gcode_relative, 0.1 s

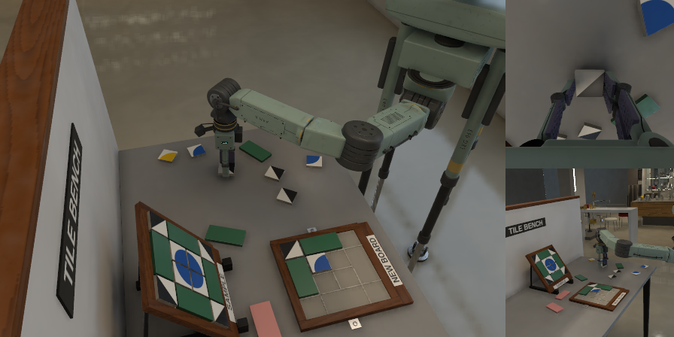R 643 -398 37, 1 -1 -100, -82 -58 0, 47. Base. Camera 1327 211 885, -58 -44 -69, -60 80 0

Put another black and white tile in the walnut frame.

G91 G1 X1.5 Y18.8 Z8.4 A-1.9 B-2.3 C0.7 S41.5
